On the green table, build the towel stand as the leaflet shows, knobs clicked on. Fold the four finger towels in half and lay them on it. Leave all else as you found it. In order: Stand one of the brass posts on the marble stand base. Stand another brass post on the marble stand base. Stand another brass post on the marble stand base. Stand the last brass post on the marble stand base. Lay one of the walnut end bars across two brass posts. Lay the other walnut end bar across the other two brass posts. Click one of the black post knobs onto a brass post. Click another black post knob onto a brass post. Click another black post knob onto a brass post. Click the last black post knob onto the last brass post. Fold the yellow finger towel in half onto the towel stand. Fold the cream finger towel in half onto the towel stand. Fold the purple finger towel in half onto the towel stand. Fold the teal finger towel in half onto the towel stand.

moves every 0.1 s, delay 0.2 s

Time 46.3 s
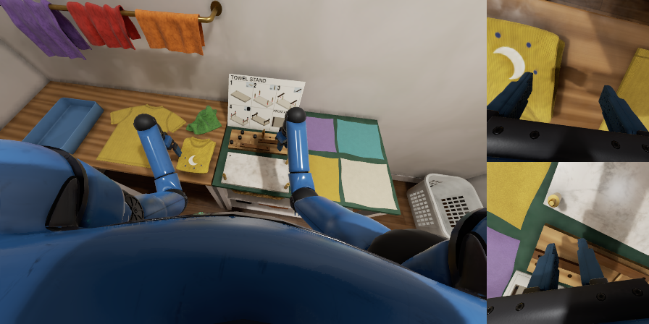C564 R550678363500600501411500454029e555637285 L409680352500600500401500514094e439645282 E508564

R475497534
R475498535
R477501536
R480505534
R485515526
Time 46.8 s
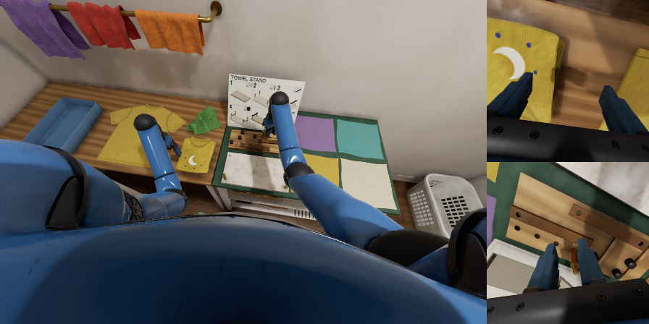C564 R535678385500600500411500454029e548623304 L409680352500600500401500514094e439645282 E508564

R492524516
R497526507
R499524502
R500518500
R501511500
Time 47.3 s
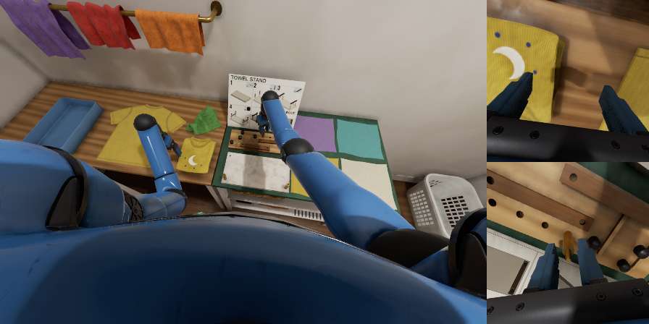C564 R532690391500600500411500454029e545609315 L409680352500600500401500514094e439645282 E508564

hold
R500501500
hold
hold
R500499500500500500471
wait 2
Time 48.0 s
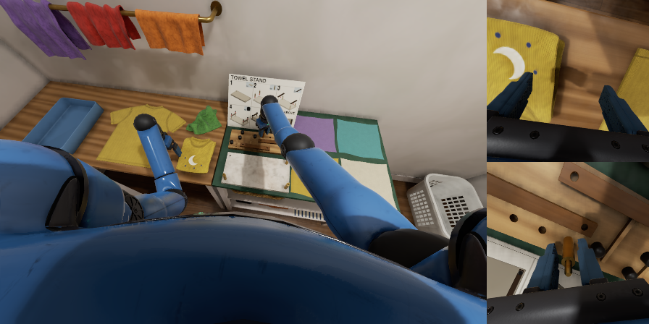C564 R532693391500600501411500454029e545607316 L409680352500600500401500514094e439645282 E508564

hold
hold
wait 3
R500497500
R500493500
R500487499
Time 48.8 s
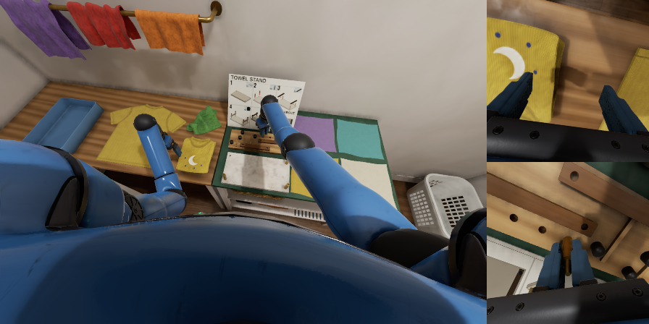C564 R532692391500600501411500454015e545608316 L409680352500600500401500514094e439645282 E508564

R500482499499500500500
R499476499
R497472498
R489481492
R480490486
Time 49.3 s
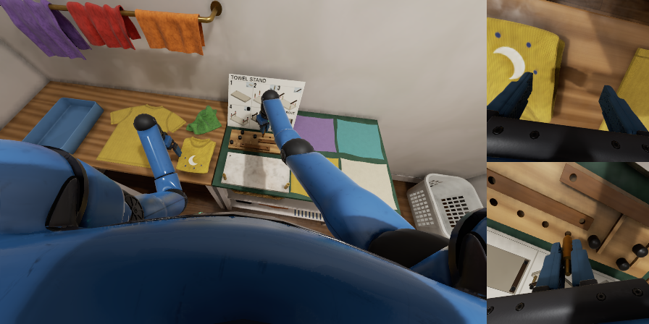C564 R531683391500600500411500454015e545613312 L409680352500600500401500514094e439645282 E508564

R475496482
R472499481
R470501480
R470501480
R471501480
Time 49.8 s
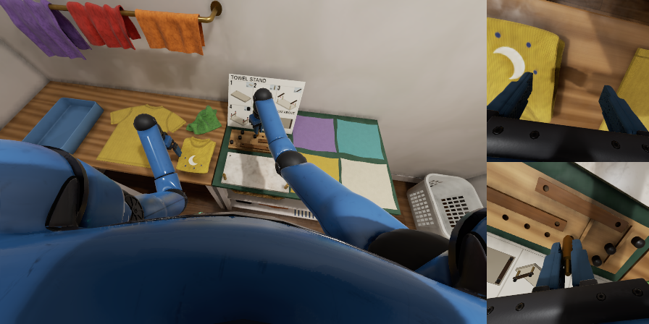C564 R519679382500600500411500454015e539621304 L409680352500600500401500514094e439645282 E508564

R471501481
R470501480
R470501480
R471501480
R471501481
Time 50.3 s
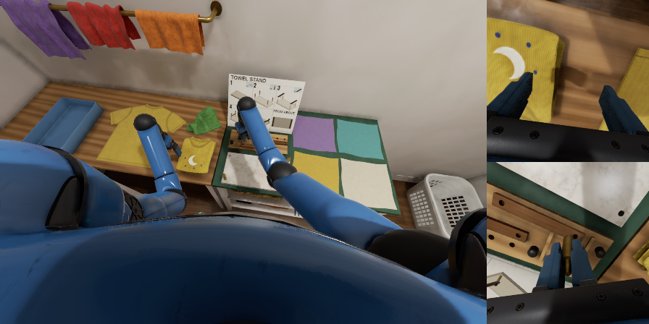C564 R502680371500600500411500454015e533625297 L409680352500600500401500514094e439645282 E508564

R474505482
R477510483
R482512487
R487511491
R492508494
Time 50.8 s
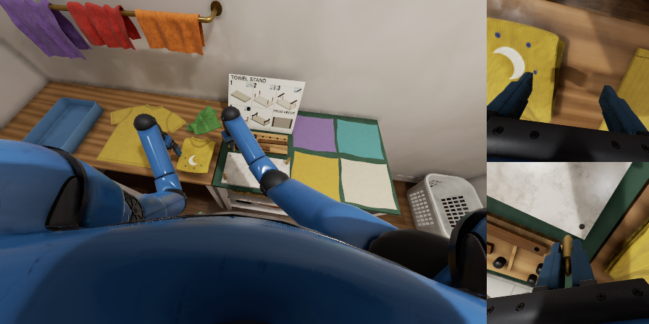C564 R488683361500600500411500454015e527627292 L409680352500600500401500514094e439645282 E508564

R496504496
R498501498
hold
hold
hold
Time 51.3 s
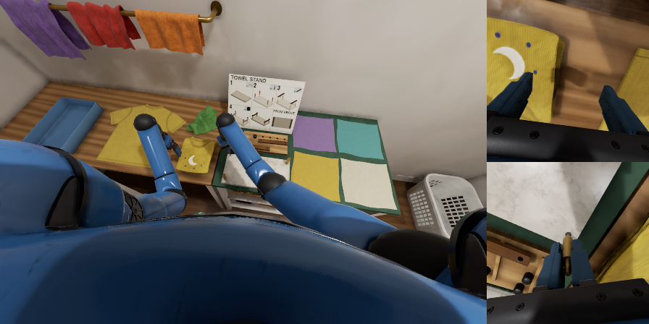C564 R484687359500600500411500454015e526627291 L409680352500600500401500514094e439645282 E508564

R500501500
R500503500
R500504500
R500504500
R500505500500501499500
R500505499
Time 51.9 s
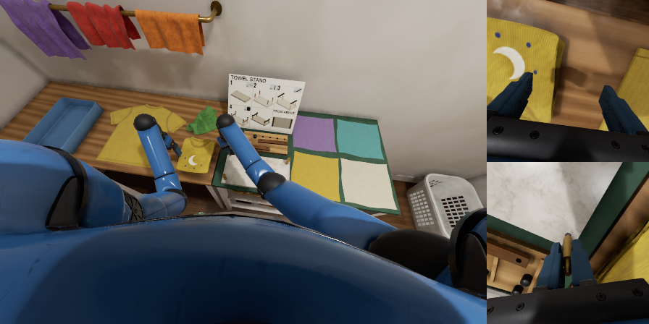C564 R484688359500600500411500454015e526627291 L409680352500600500401500514094e439645282 E508564

R499504499500500500500
R500506500
R500505501
R500504500
R500504500
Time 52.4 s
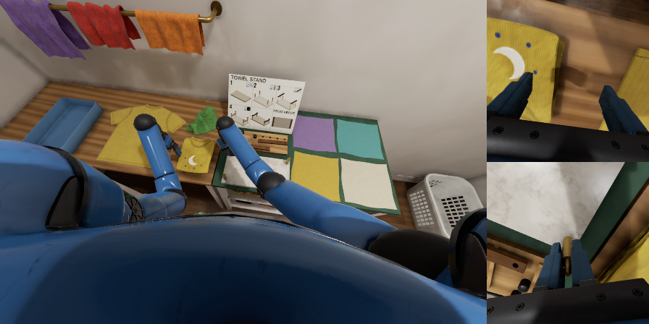C564 R484692359500600500411500454015e526627291 L409680352500600500401500514094e439645282 E508564

R500505500
R500507500
hold
R501508500
hold
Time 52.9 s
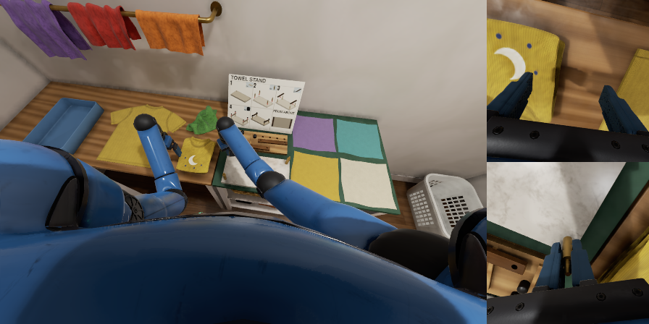C564 R484692360500600500411500454015e525626293 L409680353500600500401500514094e439645283 E508564

R500501501
hold
hold
hold
hold
hold
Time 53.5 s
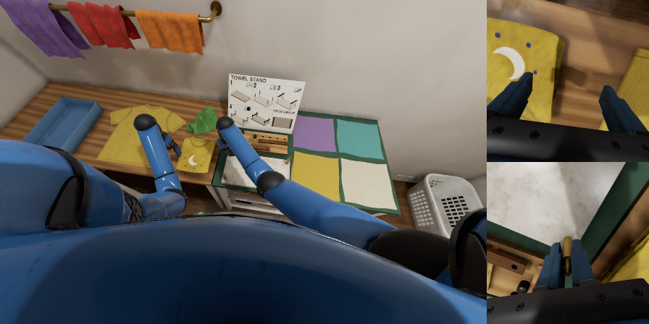C564 R484692359501600499411500454015e526626292 L409680352500600500401500514094e439644282 E508564

R500500500500500500500
hold
hold
hold
R500499500
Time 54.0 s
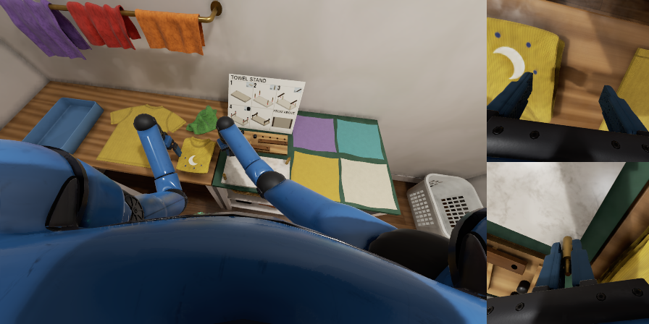C564 R484692359501600500411500454015e526626292 L409680352500600500401500514094e439645282 E508564

hold
hold
hold
R500500500500500500527
hold
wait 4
